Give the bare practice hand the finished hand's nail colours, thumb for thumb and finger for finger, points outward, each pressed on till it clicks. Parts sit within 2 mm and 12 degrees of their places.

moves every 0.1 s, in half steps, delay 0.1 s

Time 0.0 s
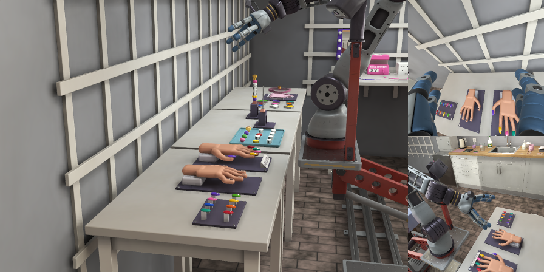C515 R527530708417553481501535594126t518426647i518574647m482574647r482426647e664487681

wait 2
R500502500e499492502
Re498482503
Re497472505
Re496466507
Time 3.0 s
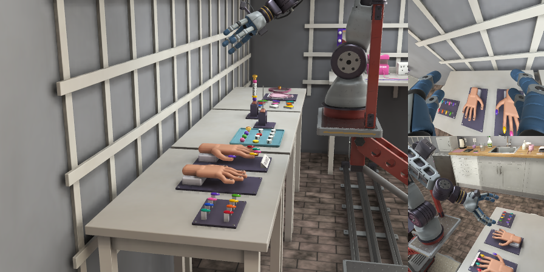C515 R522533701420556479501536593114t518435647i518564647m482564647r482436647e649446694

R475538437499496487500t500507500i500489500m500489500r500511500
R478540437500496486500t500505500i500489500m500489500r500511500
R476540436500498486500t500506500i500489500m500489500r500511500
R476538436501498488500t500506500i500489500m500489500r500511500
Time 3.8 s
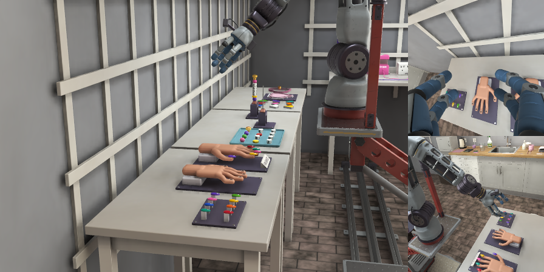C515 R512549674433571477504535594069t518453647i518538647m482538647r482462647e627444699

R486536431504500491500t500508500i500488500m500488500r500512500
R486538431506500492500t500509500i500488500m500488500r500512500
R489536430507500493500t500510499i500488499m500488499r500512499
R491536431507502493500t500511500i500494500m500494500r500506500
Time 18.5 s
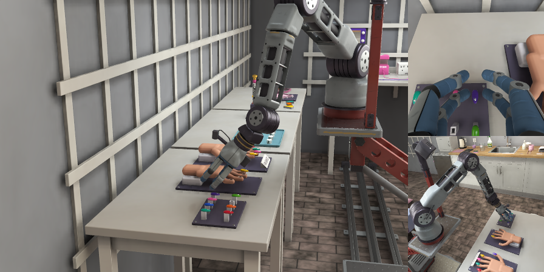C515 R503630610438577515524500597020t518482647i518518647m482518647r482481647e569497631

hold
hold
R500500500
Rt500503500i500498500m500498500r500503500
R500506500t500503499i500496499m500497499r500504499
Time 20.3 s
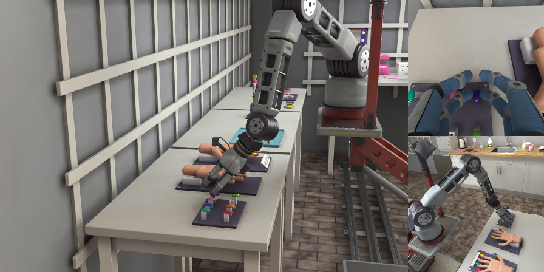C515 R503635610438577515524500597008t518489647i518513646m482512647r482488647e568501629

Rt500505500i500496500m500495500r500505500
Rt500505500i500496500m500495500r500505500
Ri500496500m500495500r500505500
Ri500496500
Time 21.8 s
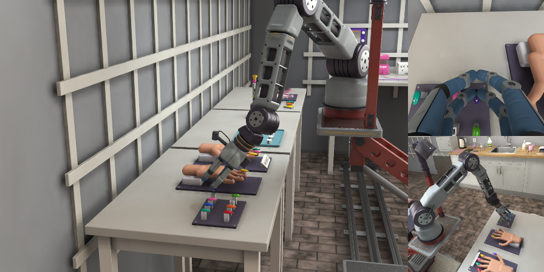C515 R503629610438577515524500597000t518495647i518508647m482508648r482492648e569497631

R517472564t500503498i500495498
R524484586
R525494599
R528500606i500496498
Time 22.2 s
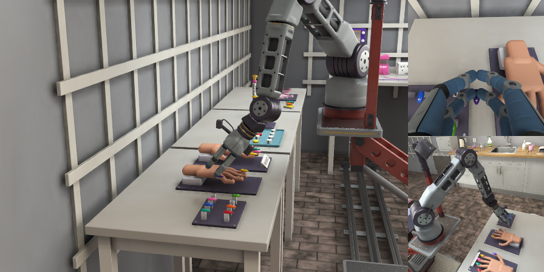C515 R507624625438577515524500597000t518495646i518508646m482508648r482492648e570488638

R528500606
R528500606
R526500604
R527502600t500503499
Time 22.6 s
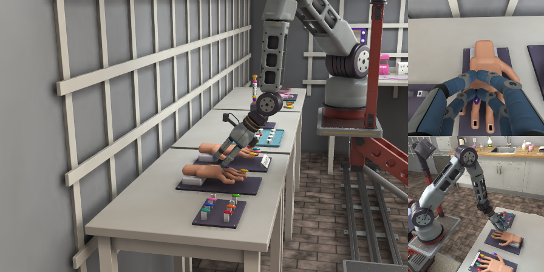C515 R513624647438577515523500597000t518495646i518508646m482508648r482492648e566484647

R527502593
R522508578
R516512559t500502498
R508516534
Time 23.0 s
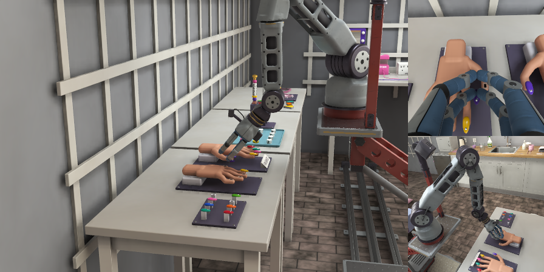C515 R518626665438577515524500597000t518495646i518508646m482508648r482492648e561482657

R505514518
R501510506t500503499
hold
hold
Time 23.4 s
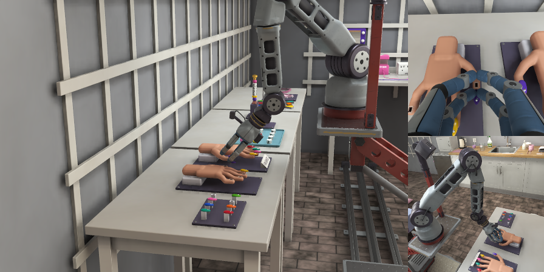C515 R519628668438577515524500597000t518495646i518508646m482508648r482492648e557485659

hold
R489502502500504500500
R479502505500506500500
R477504506i500497499
R484506506
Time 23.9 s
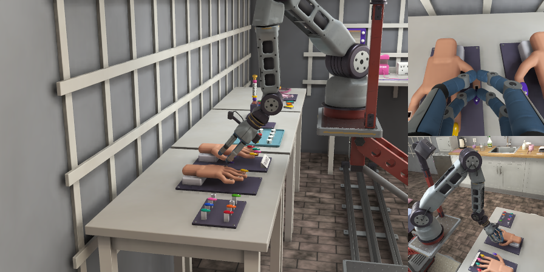C515 R517628669438577516525500597000t518495646i518508646m482508648r482492648e556485659

R489506502t500502499
R494504501
hold
R500502500
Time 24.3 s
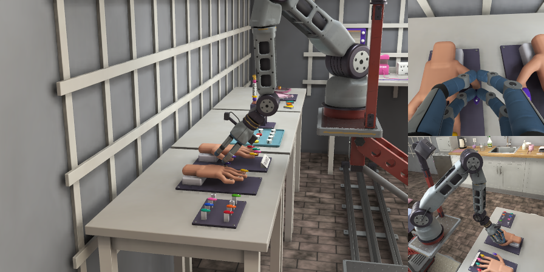C515 R514629670439577517526500596000t518495646i518508646m482508648r482492648e555486661

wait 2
R502502501
R502504501
R500508500
R500510500
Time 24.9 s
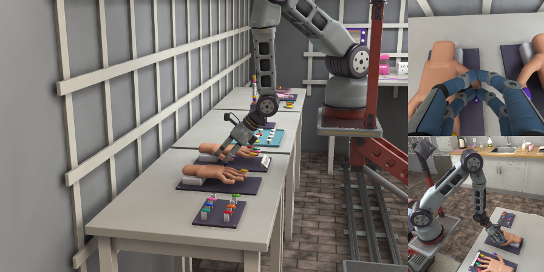C515 R514630670438577517526500597000t518495646i518508646m482508648r482492648e555487660

R500512500
R501512498
R503516499
R502518501t500503499m500492497
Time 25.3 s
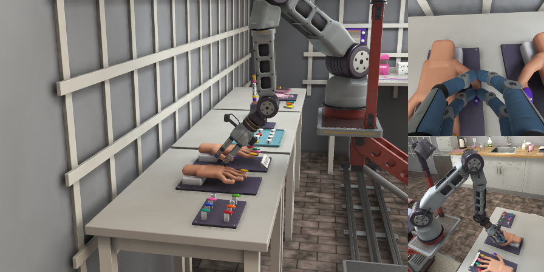C515 R514631670438577517526500596000t518495646i518508646m482508648r482493648e554488660

hold
hold
R500516500
R500520500
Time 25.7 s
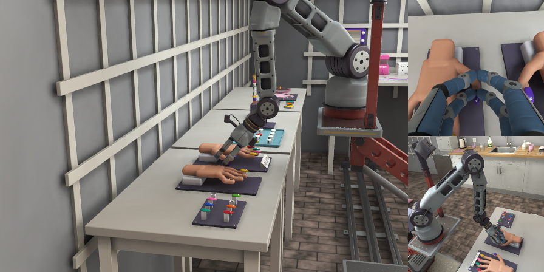C515 R514631670438577517526500596000t518495646i518508646m482508647r482492647e554489660

R502522501
R502524501m500492497r500507497
R500522500
R500522500
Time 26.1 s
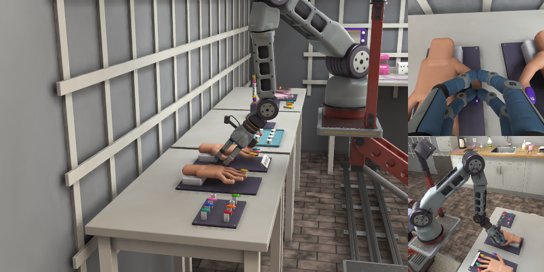C515 R514632670438577517526500596000t518495646i518508646m482508647r482493647e553489659

hold
R502522501
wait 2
R500512500t500501499i500498499m500493498r500506498
R500502500t500494500i500504500m500500499r500499499
R500498500t500487500i500510501m500507500r500492500
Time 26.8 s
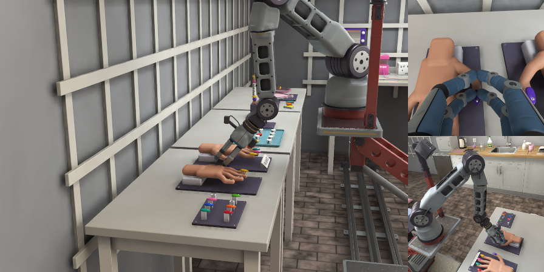C515 R514632670439577517526500597000t518495646i518508646m482509647r482493647e553489660

R500496500t500486500i500512501m500509500r500489500
R500496500i500508501m500509501r500490501
R499492497t500497500m500505500
R500484493r500498500
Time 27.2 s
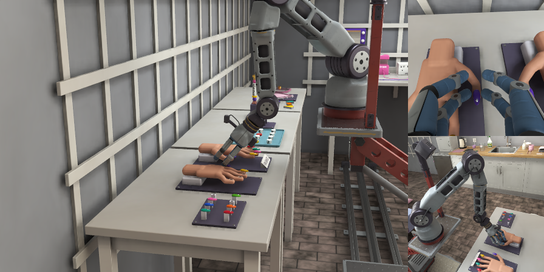C515 R514631670439577517526500597023t518480646i518519647m482517647r482483647e553489660

R498476484
R498476463
R497480440t500501500i500500499
R498488414i500499499
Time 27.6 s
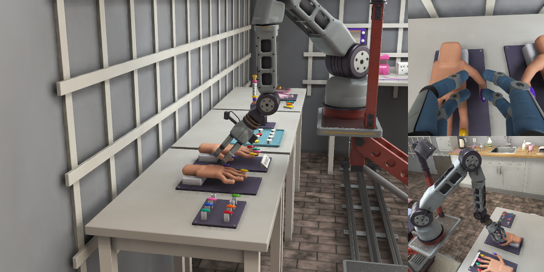C515 R514627664439577517526500596023t518481646i518519647m482518646r482482647e557485658

R497496397
R498500388500498500500
R497500390
R497500390501498503500
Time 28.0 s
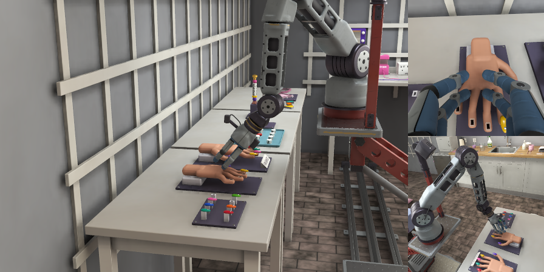C515 R513626643438577517526500597021t518482646i518518646m482518646r482482647e566485647

R495500388
R497500390
R497500390
R498500388
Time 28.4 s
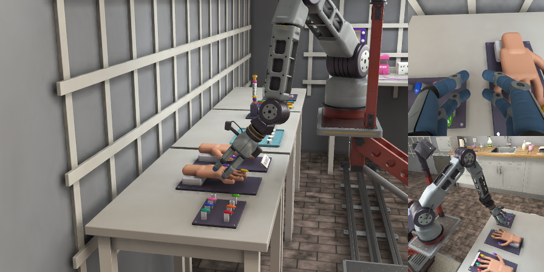C515 R512626623438576517525500597021t518482646i518518646m482518646r482482647e572489635

R495502388
R495500388499498502500
R497500390
R498502395
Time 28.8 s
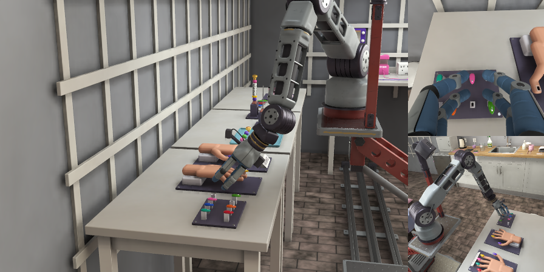C515 R512626596437576516525500597021t518482646i518518646m482518646r482482647e577495626

R497506401
R498516421
R499524444
R498526470
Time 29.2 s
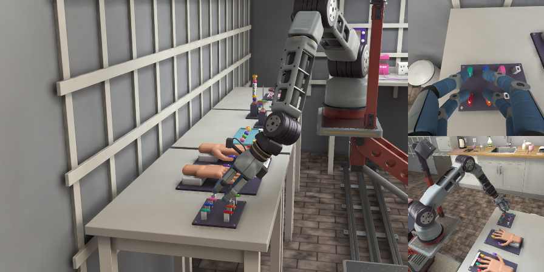C515 R511628577437576516525500597021t518482646i518518646m482518646r482482647e580505618

R499520487499498502500
R498512499
hold
hold
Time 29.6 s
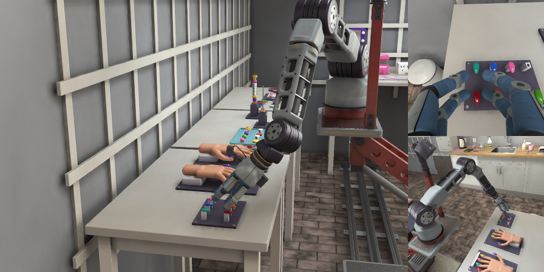C515 R511632575436576515524500597021t518482646i518518646m482518646r482482647e580510615

hold
R502506501m500499500r500502500
R503512499t500501500r500501500
R503514499t500507498i500488496m500488496r500512496
R501512498t500500501i500500501m500499500r500501500
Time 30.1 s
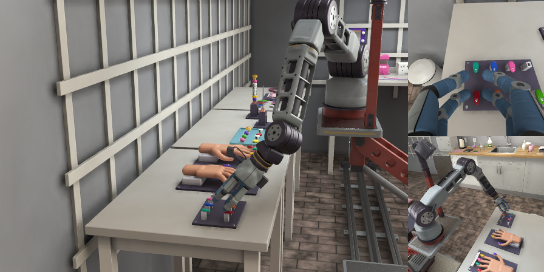C515 R511633575436576515524500597021t518482646i518518646m482518646r482483646e580510615

R500508500t500501501i500499501m500500501r500500501
R500506500t500509497i500489496m500488496r500512496
Rt500501500i500500501m500501501r500499501
hold
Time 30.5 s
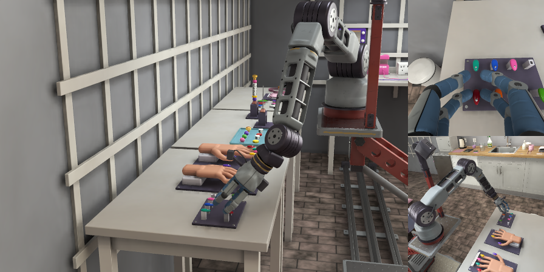C515 R511635575436576515524500597011t518486646i518513645m482512645r482488646e580512614

Rr500493502
Ri500503501
Rt500501500i500498500m500499500r500502500
Rt500504500i500494500m500495500r500505500
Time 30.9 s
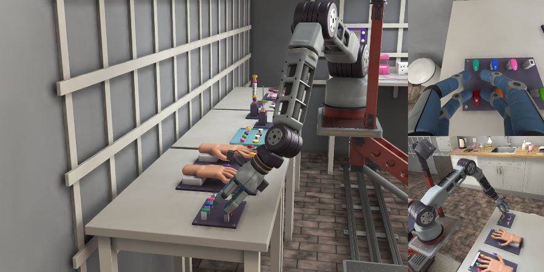C515 R511635575436576515524500597014t518485646i518514647m482515647r482485647e580512614

Rt500504500
Rt500504500i500494500m500495500r500505500
Rt500504500i500494500m500495500r500505500
Rt500504500m500495500r500505500
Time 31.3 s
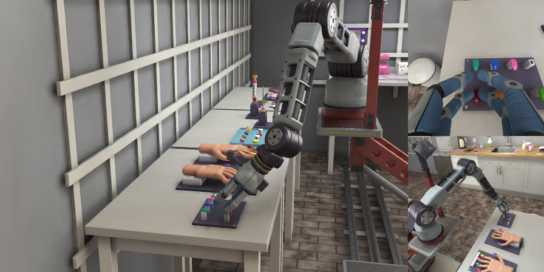C515 R511635575436576515524500597005t518489646i518510647m482511647r482489647e580512614

Rt500504501m500495500r500501500
Rt500503500i500498499m500497499r500502499
Rt500504498i500492497m500492497r500509497
Rt500504498m500492497
